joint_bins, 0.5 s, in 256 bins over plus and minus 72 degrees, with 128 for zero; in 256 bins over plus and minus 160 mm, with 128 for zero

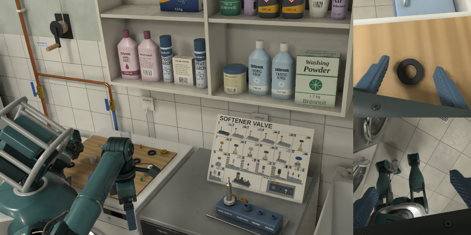R joints 152 43 -110 111 -41 98 -116, 311 -165 345, 0 0 -100, 0 -100 0, 110. L joints 81 133 -102 111 -127 78 108, 51 699 43, -29 50 -82, 87 50 0, 68. Torso joints 363. Base. Camera 322 -1096 1092, 14 88 -45, 98 -20 -9

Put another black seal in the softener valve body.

128 128 128 128 128 128 128 255 129 126 123 126 126 125 131 159 128 128 128 128
